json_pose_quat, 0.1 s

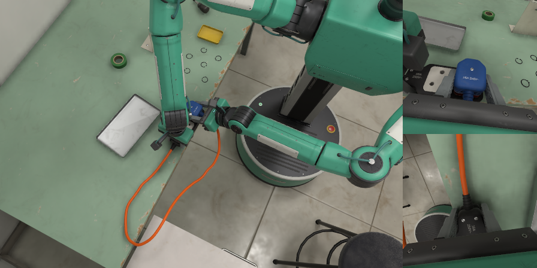R 479 -467 21, 4 -2 -100, -15 -99 1, 43. L 363 -445 71, -12 -83 -55, -99 15 -2, 51. Camera 809 -270 1097, -34 -11 -93, -36 93 2
{"right": {"position": [0.479, -0.467, 0.021], "rotation": [0.008, 0.997, -0.073, 0.018], "gripper": 0.043}, "left": {"position": [0.363, -0.445, 0.071], "rotation": [0.357, 0.571, -0.668, 0.317], "gripper": 0.051}}

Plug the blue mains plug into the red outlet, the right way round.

{"right": {"position": [0.478, -0.467, 0.020], "rotation": [0.011, 0.997, -0.074, 0.018], "gripper": 0.033}, "left": {"position": [0.364, -0.444, 0.060], "rotation": [0.350, 0.576, -0.670, 0.312], "gripper": 0.041}}
